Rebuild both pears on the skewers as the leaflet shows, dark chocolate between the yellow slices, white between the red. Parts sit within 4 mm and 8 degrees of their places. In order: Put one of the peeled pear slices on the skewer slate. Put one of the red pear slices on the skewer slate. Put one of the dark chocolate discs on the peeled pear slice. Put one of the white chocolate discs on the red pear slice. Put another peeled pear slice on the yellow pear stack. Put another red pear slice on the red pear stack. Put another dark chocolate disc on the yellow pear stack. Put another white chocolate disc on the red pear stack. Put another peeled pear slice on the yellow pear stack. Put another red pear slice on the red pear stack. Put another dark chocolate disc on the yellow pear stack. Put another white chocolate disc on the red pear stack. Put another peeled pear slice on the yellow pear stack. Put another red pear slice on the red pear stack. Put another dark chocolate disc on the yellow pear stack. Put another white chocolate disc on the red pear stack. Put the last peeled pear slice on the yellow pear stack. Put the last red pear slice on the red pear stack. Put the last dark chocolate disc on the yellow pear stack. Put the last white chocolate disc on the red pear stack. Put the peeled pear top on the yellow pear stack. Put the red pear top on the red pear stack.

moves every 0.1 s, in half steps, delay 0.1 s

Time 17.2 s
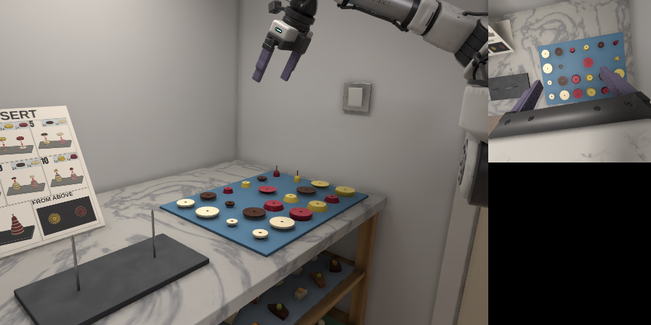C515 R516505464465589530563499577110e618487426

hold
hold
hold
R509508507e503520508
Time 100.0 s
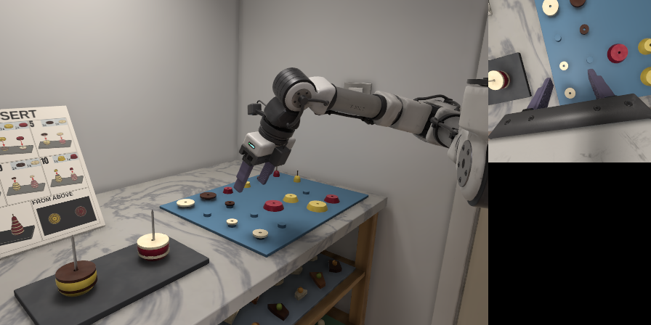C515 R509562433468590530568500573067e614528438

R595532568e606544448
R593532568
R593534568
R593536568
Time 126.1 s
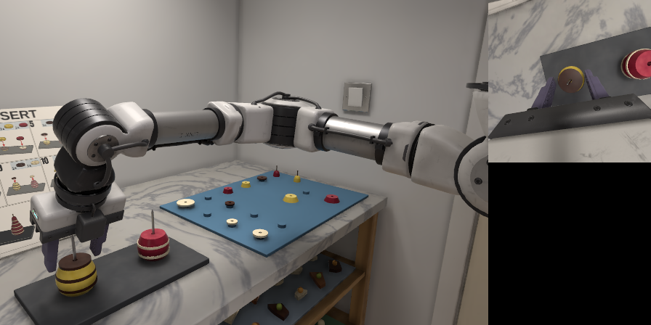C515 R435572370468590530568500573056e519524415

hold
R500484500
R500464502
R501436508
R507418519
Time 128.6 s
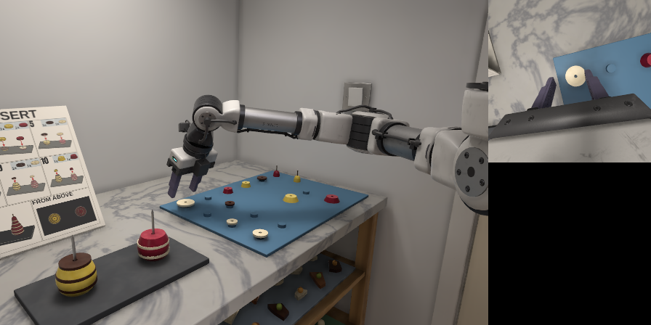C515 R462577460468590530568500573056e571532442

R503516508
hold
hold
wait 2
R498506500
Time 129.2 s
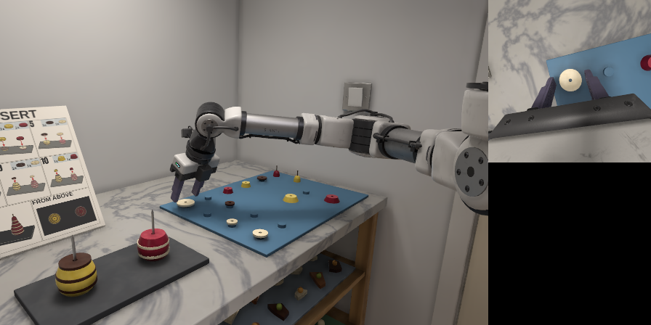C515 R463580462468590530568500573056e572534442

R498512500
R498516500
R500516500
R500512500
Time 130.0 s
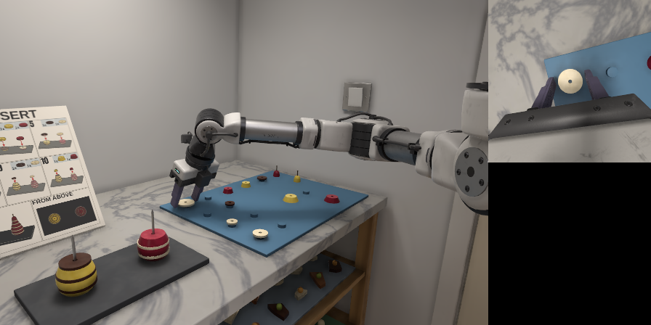C515 R462583462468590530568500573056e572536442

R500500500
hold
hold
hold
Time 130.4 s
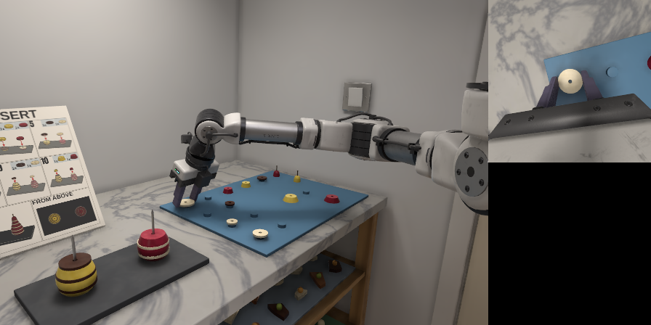C515 R462584462468590530568500573043e572536442

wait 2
R500482498
R499462492
R497444466
R495438435
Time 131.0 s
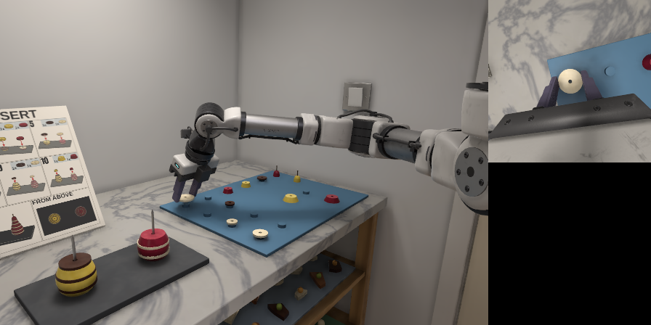C515 R462579460468590530568500573043e572534442

R493440409
R492444397
R491452391
R491456389e466478493
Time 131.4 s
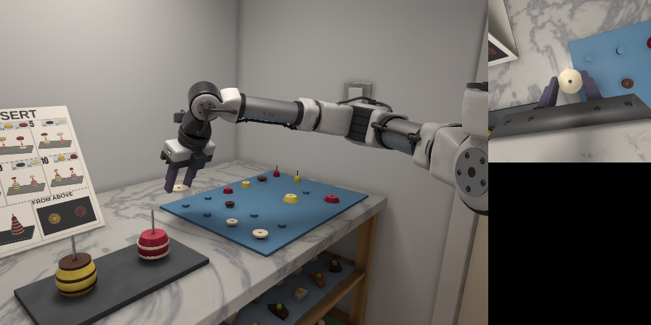C515 R461566439468590530568500573043e567526441

R491462387e459482491
R491466387
R491470385
R491474387
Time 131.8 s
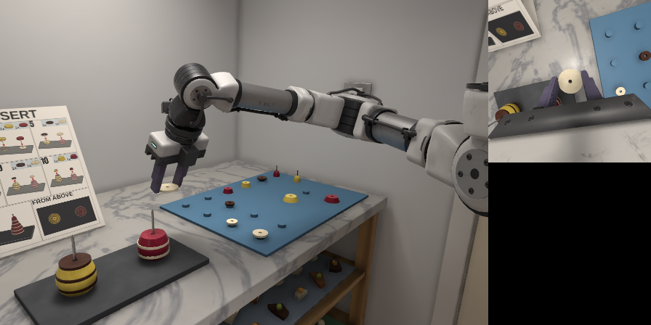C515 R460559419468590530568500573043e561523440

R492482397
R493492413
R497504438
R497512462
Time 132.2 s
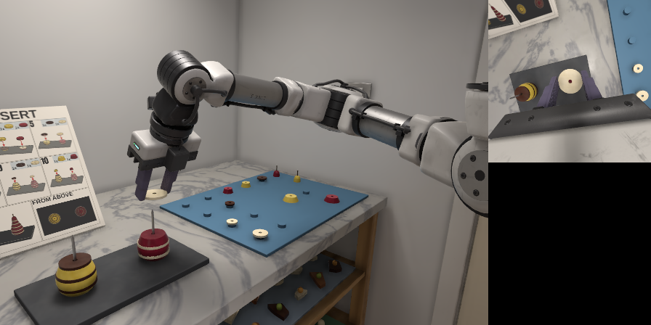C515 R459556399468590530568500573043e550518435

R499510484
hold
R500500500
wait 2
R500508502
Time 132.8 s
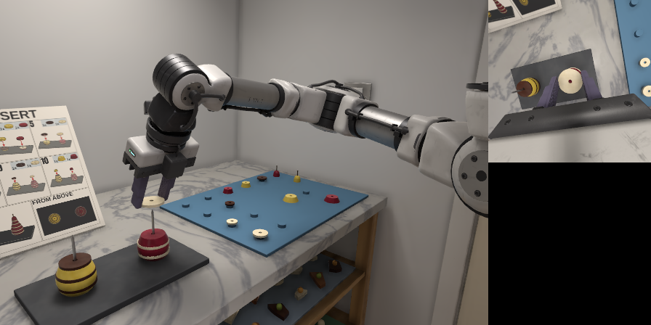C515 R459557395468590530568500573043e547519434

R500518502
R500524502
R500528500
R500540500
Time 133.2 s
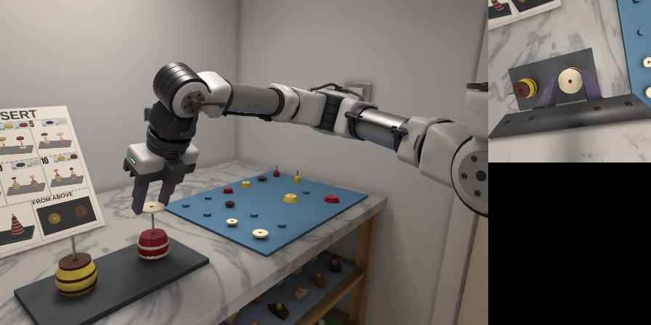C515 R459561396468590530568500573043e547520434

R500550500
R500548500
R500536500
R500522500
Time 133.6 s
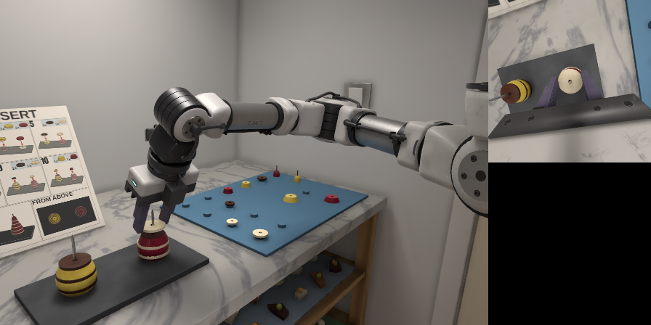C515 R459571396468590530568500573043e547525435

R500512500500500500513
hold
hold
hold
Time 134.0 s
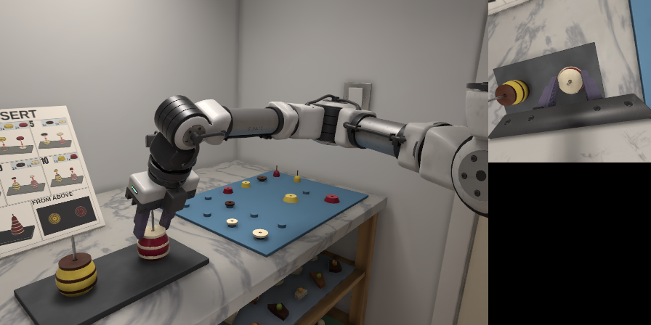C515 R459572396468590530568500573043e547526435

hold
hold
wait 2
R500482500
R502462500
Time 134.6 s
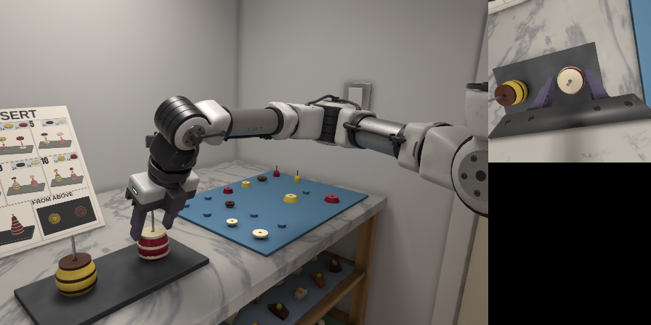C515 R459572396468590530568500573056e547526435

R506434504
R513416515
R533414535e541468513
R552428554
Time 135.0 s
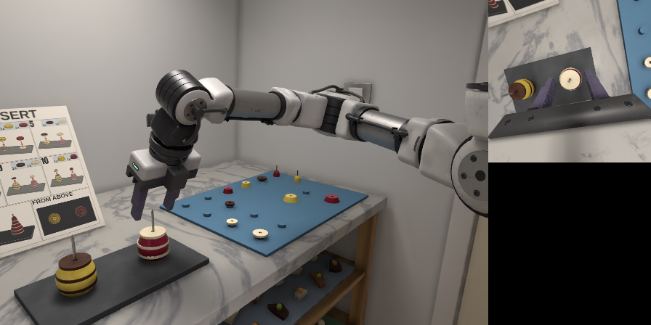C515 R460558398468590530568500573056e551518436

R567454571
R574476580500500500500
R578494584
R578504584
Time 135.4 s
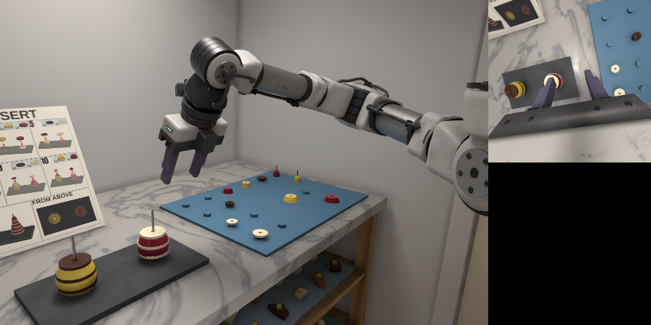C515 R472550410468590530568500573056e565518440

R578514582
R578520582
R578526582e605544496
R576530580
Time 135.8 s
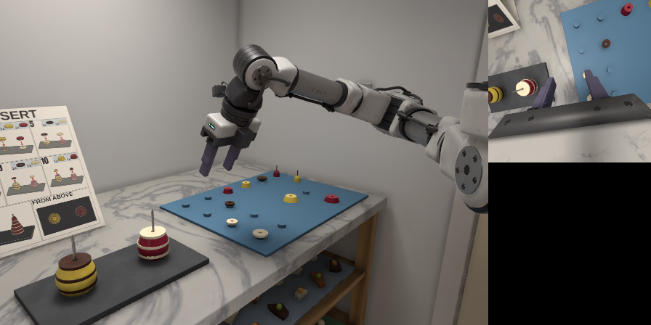C515 R488552427468590530568500573056e588523443

R576532580
R574534580
R574538578
R574540578
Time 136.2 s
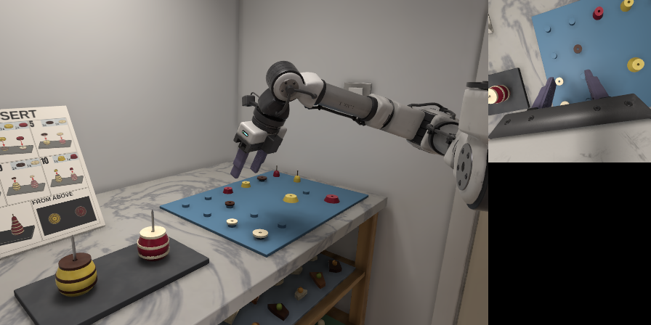C515 R503559444468590530568500573056e608531440

R574542578
R572544578
R572546576
R569548572
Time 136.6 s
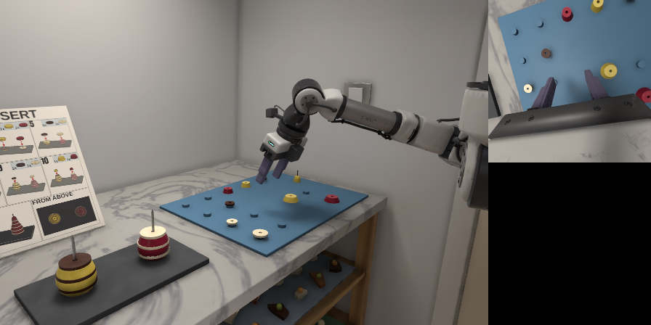C515 R520568462468590530568500573056e626540432

R561544563
R550540552
R535532537
R520526522
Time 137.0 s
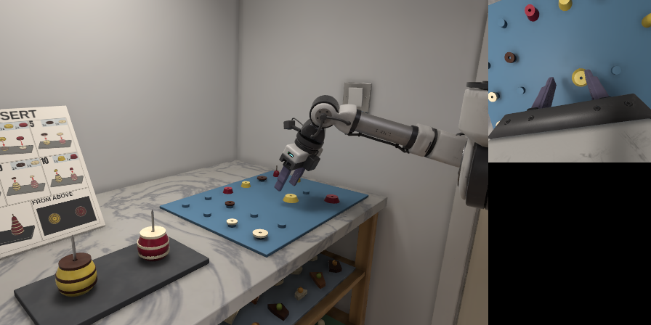C515 R531577475468590530568500573056e633545427

R509514509
hold
hold
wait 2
R498510502
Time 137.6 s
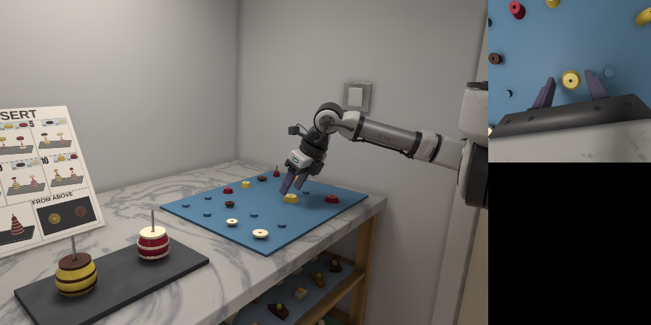C515 R533580477468590530568500573056e634546426

R498520502
R498528502
R500528500
R500522500
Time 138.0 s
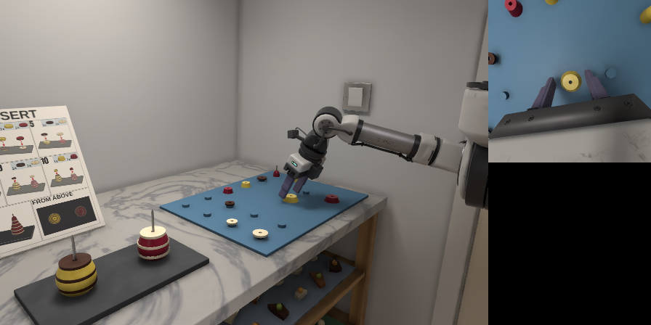C515 R533583477468590530568500573056e633548426

R500512500
hold
hold
hold
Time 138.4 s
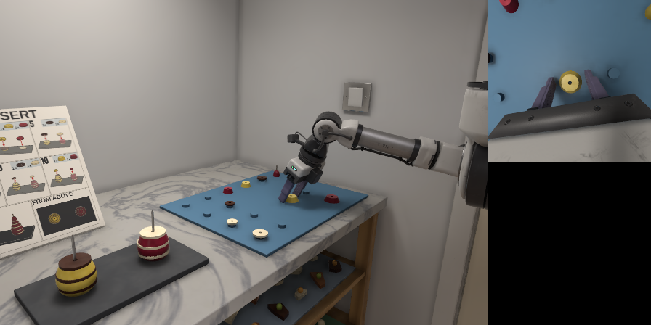C515 R533585477468590530568499573056e634549425

R500508500500500502477
hold
hold
hold
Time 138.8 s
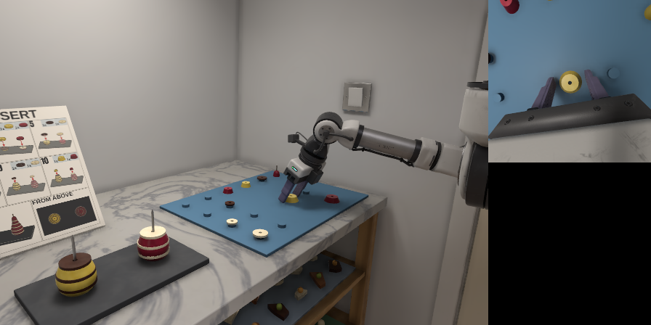C515 R533585477468589531568499573052e634549425

hold
hold
hold
hold
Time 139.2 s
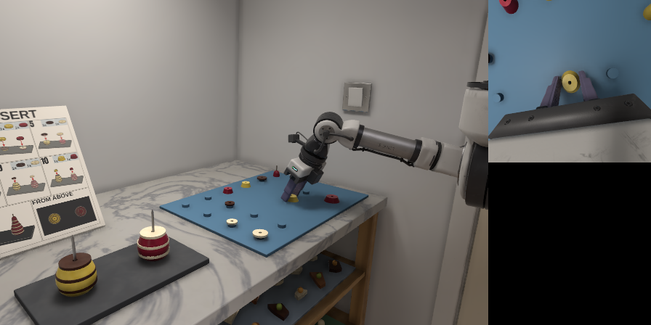C515 R533585477468589531568499573034e634549425

R498504498
R498496498
R498490498
R498486500498500500500
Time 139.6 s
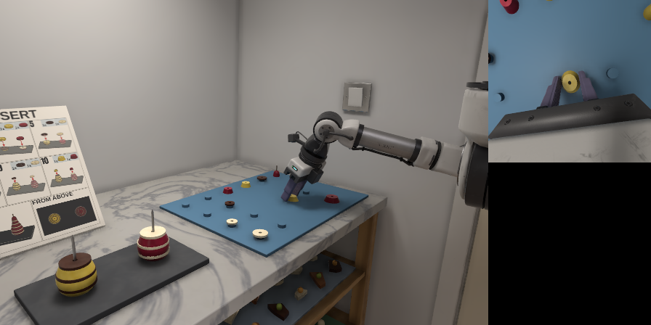C515 R533584477468590531568500573034e634549425

R500486502
hold
hold
hold
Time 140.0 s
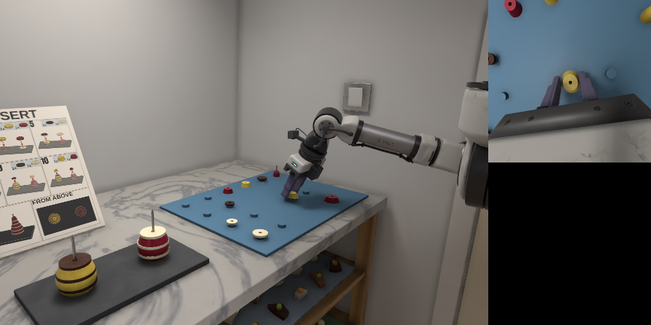C515 R533582477468590530568500573034e634548426

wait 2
R496486496
R491468489
R474450472e483478517
R456444452e472476524
R439446437
